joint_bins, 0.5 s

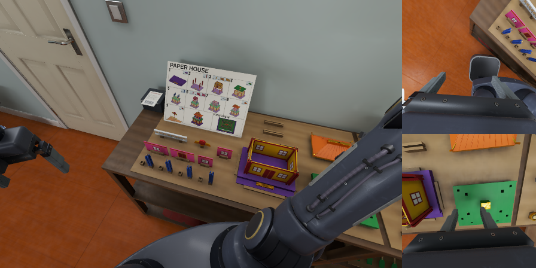R joints 47 12 -28 103 0 47 -40, 174 -580 125, 0 1 -100, -55 -83 -1, 52. L joints -17 -8 -8 100 -21 91 9, 324 277 362, 0 0 -100, 0 -100 0, 110. Torso joints 478. Base. Camera 44 -22 726, 60 -18 -78, -29 -96 0

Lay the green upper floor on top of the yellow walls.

159 152 130 114 154 120 88 120 128 128 128 128 128 128 128 255 128 128 128 128
